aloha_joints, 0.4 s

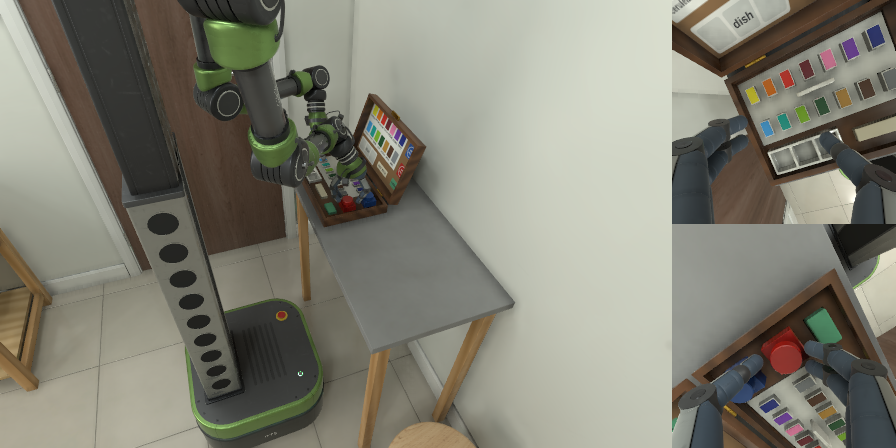R joints -51 10 67 -39 -75 -88, 400 81 863, -3 1 -100, -86 50 4, 45, tips 0 -32 146, 12 30 146, -12 30 147. L joints 24 -8 96 25 -106 36, 402 309 913, 25 7 -97, -47 -86 -19, 78, tips 0 48 145, 12 -47 147, -12 -47 146. Torso joints 825. Base. Camera -5 -854 1700, 27 68 -68, 94 -35 2
[0.418, -0.139, 1.680, 0.440, -1.854, 0.625, 0.62, 0.000, 0.048, 0.145, 0.012, -0.047, 0.147, -0.012, -0.047, 0.146, -0.898, 0.173, 1.167, -0.683, -1.305, -1.542, 0.36, 0.000, -0.032, 0.146, 0.012, 0.030, 0.146, -0.012, 0.030, 0.147, 0.825, 0.000, 0.000, 0.000]

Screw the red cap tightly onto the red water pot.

[0.417, -0.139, 1.680, 0.440, -1.854, 0.626, 0.62, 0.000, 0.048, 0.145, 0.012, -0.047, 0.147, -0.012, -0.047, 0.146, -0.897, 0.146, 1.197, -0.686, -1.227, -1.630, 0.27, 0.000, -0.027, 0.146, 0.012, 0.025, 0.146, -0.012, 0.025, 0.147, 0.825, 0.000, 0.000, 0.000]
